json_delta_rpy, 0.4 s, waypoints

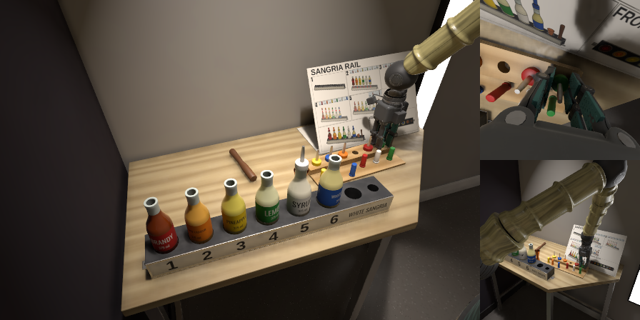R 637 -543 49, 1 0 -100, -26 -97 -1, 28. Camera 208 276 623, 68 -40 -61, -55 -84 -6

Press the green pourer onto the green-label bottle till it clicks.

{"arm": {"position": {"x": 3.1, "y": 9.8, "z": 58.6}, "rotation": {"roll": 0.3, "pitch": 0.3, "yaw": 0.0}, "grip": 0.00}}
